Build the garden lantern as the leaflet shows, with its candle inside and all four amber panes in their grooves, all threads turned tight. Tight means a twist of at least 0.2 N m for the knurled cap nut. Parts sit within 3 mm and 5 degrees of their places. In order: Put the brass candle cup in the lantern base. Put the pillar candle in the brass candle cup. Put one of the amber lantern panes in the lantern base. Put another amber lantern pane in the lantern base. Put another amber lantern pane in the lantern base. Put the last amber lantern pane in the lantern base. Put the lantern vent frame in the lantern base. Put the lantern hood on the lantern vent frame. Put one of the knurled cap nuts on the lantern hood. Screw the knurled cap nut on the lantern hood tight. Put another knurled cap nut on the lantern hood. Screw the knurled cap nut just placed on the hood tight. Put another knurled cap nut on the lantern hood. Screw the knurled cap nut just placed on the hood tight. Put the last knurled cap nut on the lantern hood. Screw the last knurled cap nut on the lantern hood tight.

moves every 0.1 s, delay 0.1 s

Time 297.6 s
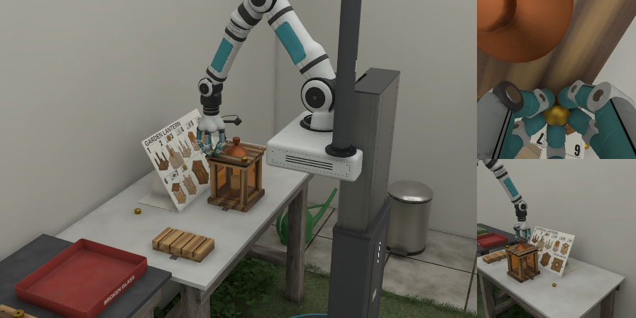C524 R473706747500600500412500452018t500483646i516494646m510513646r489514647l483496646e521560714

R501499500500553500500
R501499500500553500500
R502499500499553500500
R502499500499553500500
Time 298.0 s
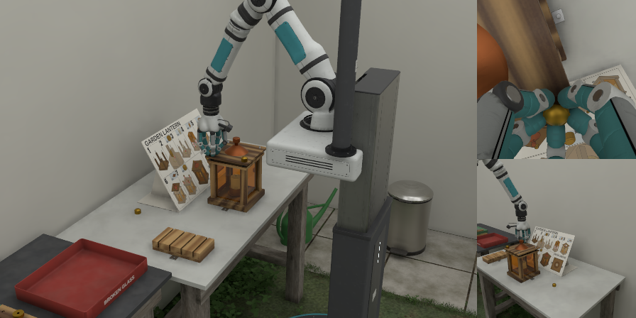C524 R473707747500600500404500529018t500483646i516494646m510513646r489514647l483495646e521560714

R501499500500554500500i486507492
R501499500500553500500
R502499500500553500500
R502499500500553500500
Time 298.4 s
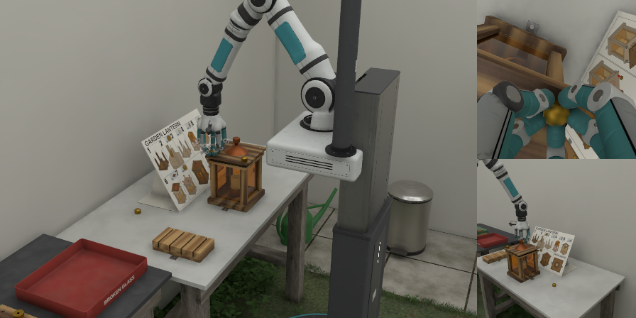C524 R473707747500600500454500589018t500483646i516494647m510514646r489514646l483495646e521560714

R502499500500553500500
R502499500500553500500i486507491m489489491r510489491l515501491
R502499500500553500500
R501499500500553500500
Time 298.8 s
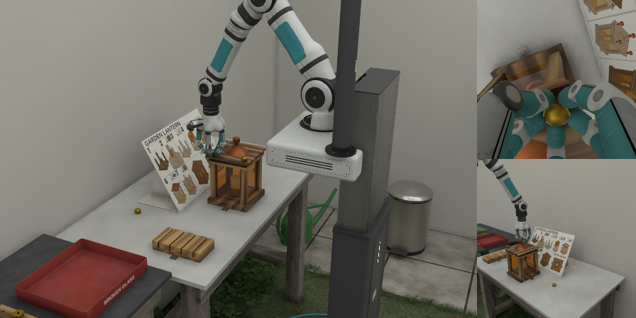C524 R473707747500600500531500595018t500483646i517494647m510514646r489514646l484495646e521560714

R502499500500553500500
R502498500500553500500
R502498500500553500500
R502499500500553500500
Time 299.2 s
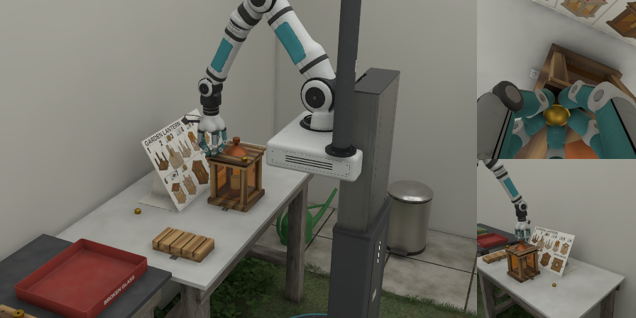C524 R472707747500600500589500545018t500483646i517494646m510514646r489514646l483495646e521560714

R502499500500554500500
R501498500500553500500
R501498500500539500500
R501498500500518500500
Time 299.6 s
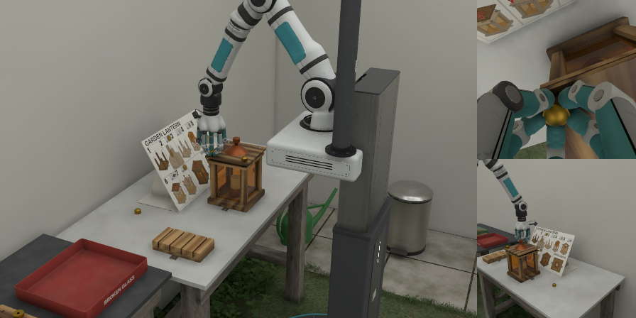C524 R473707747500600500595500470018t500483646i516494646m510514646r489514646l483495646e521560714

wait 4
Ri486508491m491488491r511490492l515501492
R501497500
hold
hold
Rt500507496i490505494m493491495r508493495l511501495
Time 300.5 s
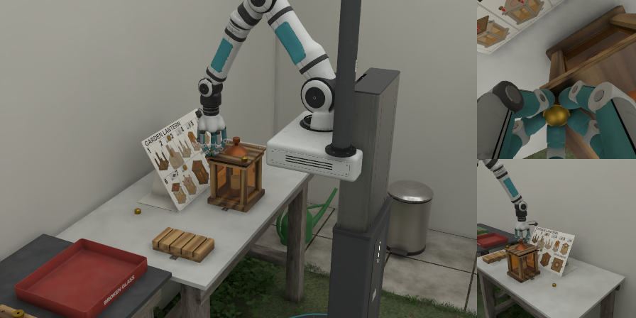C524 R472707747500600500592500462018t500483646i517495646m510514646r489514646l483495646e521560714

R501497500500499500500t500502499i497501499m498497499r502498499l503500499
Rt500499500i501500500m500501500r500501500l499500500
R501498500500495500500
R501498500500477500500t500499499i501500499m500500499r500501499
R502499499500458500500m501500499l499499499
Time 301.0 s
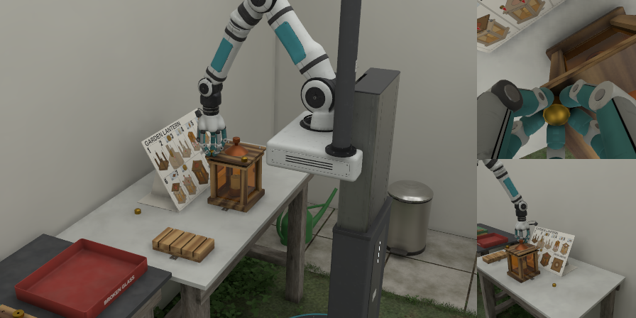C524 R472706747500600500594500465022t500482647i518494647m511516647r488516647l482494647e521560714

R502499500500449500500t500497500i503499500m502502500r498502500l497499500
R501499500500447500500t500495500i504498500m504504499r498503500l495498500
R501499500500447500500
R501500500500447500500m502502500r499502500
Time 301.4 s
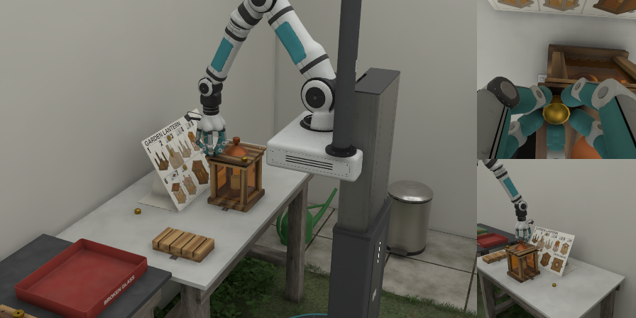C524 R473706747500600500594500534027t500479646i520494646m512517646r487517646l479493646e521560714

R501500500500447500500
R501499500499447500500
R502499500499447500500
R502499500500447501500
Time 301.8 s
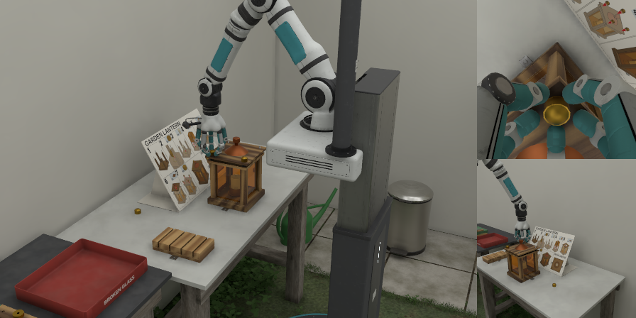C524 R472706747500600500542500591032t500476646i522492646m514520646r486519646l477492646e521560714

R501499500500447501500
R501499500500447500500
R501500501500447500500
R501500500500447500500
